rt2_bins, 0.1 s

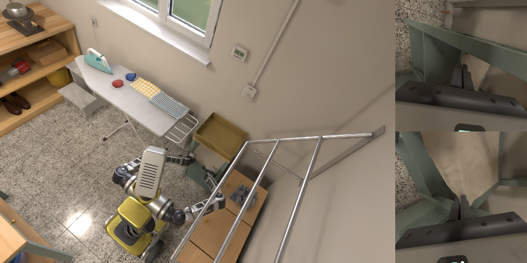R 638 -220 549, 72 0 -69, 69 0 72, 2. L 638 -7 550, 73 -1 -69, 69 0 73, 2. Base. Camera -262 -289 2195, 56 20 -80, 54 -82 18

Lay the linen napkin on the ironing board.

0 128 128 128 128 128 128 255 128 128 128 128 128 128 255 118 128 128
